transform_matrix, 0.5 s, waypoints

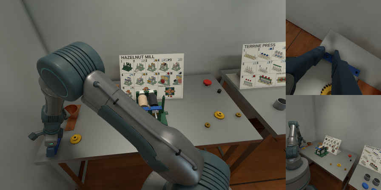R 335 586 25, -9 39 -92, 97 26 1, 26. Base. Camera -80 147 713, 74 -6 -67, -9 -100 -2
matrix: -0.240 0.966 -0.092 0.335 0.884 0.256 0.391 0.586 0.401 0.012 -0.916 0.025; gripper: 0.026
base: 0.000 0.000 0.000

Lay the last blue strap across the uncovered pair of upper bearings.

matrix: -0.236 0.965 -0.113 0.325 0.883 0.261 0.391 0.574 0.407 -0.007 -0.914 0.020
